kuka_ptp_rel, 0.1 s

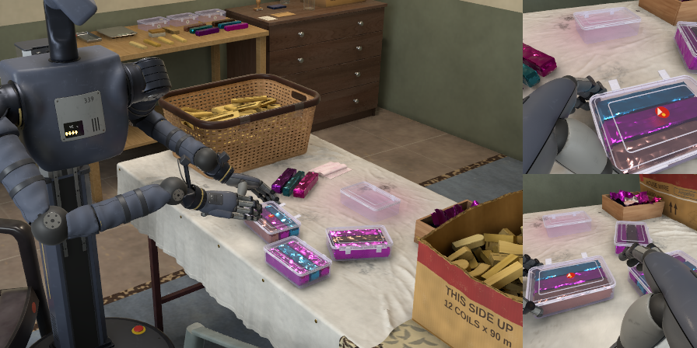R joints 43 -6 -81 85 38 -37 49, 333 323 114, -35 53 -78, 67 72 19, 96, tips 15 -32 111, 21 125 111, 4 126 112, -12 126 109, -30 122 87. L joints -57 13 27 128 -14 -38 108, 247 476 37, 62 -4 -79, -12 -99 -5, 96, tips 16 12 122, 21 -111 120, 4 -107 125, -12 -106 122, -28 -103 103. Torso joints 699. Camera 1790 -624 1035, -74 53 -42, 58 81 0

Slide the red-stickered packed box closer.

L: PTP_REL {A1 -2.16, A2 1.73, A3 0.25, A4 -0.57, A5 1.42, A6 3.29, A7 -0.42}
L: GRIP(90.9)
